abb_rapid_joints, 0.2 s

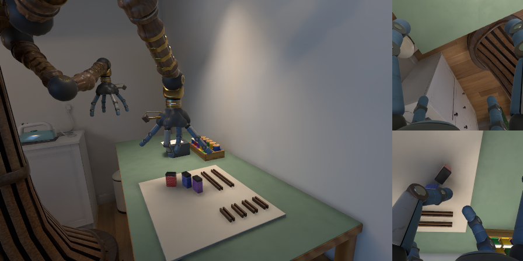R joints 86 98 -130 118 82 -51 1, 418 -527 139, -4 6 -100, 87 49 0, 32, tips 0 -26 179, 144 0 160, 0 26 179, -146 0 158. L joints -85 58 95 137 -64 -110 41, 447 139 252, 0 0 -100, 0 -100 0, 195, tips 0 110 179, 110 0 179, 0 -110 179, -110 0 179. Torso joints 456. Base. Camera -55 -1157 409, 67 70 -24, 71 -70 -5
T_ROB_R: MoveAbsJ [86.3,97.9,-129.9,118.5,81.7,-51.2,1.4], vmax, fine, tool0;
T_ROB_R: g_MoveTo 32.3;
T_ROB_R: Set_thumb [0.0,-25.7,179.1];
T_ROB_R: Set_index [143.7,0.1,159.7];
T_ROB_R: Set_middle [-0.1,26.2,179.5];
T_ROB_R: Set_ring [-145.7,0.0,157.9];
T_ROB_L: MoveAbsJ [-84.6,57.6,94.7,136.7,-63.6,-110.1,41.3], vmax, fine, tool0;
T_ROB_L: g_MoveTo 195.4;
T_ROB_L: Set_thumb [0.0,109.7,178.9];
T_ROB_L: Set_index [109.8,0.0,178.8];
T_ROB_L: Set_middle [0.0,-109.8,178.8];
T_ROB_L: Set_ring [-109.8,0.0,178.8];
Set_torso [455.9];
Set_base [0.0,0.0,0.0];

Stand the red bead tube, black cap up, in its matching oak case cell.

T_ROB_R: MoveAbsJ [89.3,97.8,-132.6,118.4,80.7,-49.4,-6.0], vmax, fine, tool0;
T_ROB_R: g_MoveTo 32.0;
T_ROB_R: Set_thumb [0.0,-25.8,179.2];
T_ROB_R: Set_index [146.5,0.2,156.9];
T_ROB_R: Set_middle [-0.1,26.5,179.5];
T_ROB_R: Set_ring [-145.0,0.0,158.7];
T_ROB_L: MoveAbsJ [-84.5,57.6,94.4,136.7,-63.7,-110.2,41.3], vmax, fine, tool0;
Set_torso [454.8];
